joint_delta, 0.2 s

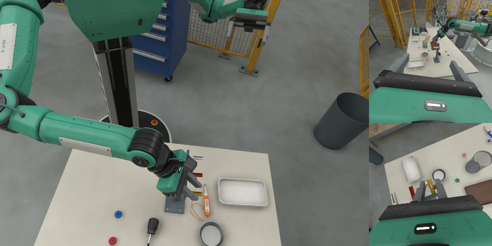R joints 68 20 -72 76 -114 53 3, 758 23 1085, 41 51 -75, 77 -64 -1, 28. L joints -31 37 54 140 105 -60 141, 384 374 1254, 75 -62 -22, -65 -75 -12, 110. Torso joints 796. Base. Camera 975 -173 1752, -53 31 -79, 41 91 9

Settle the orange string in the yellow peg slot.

R500501500502500501502500 B500500500
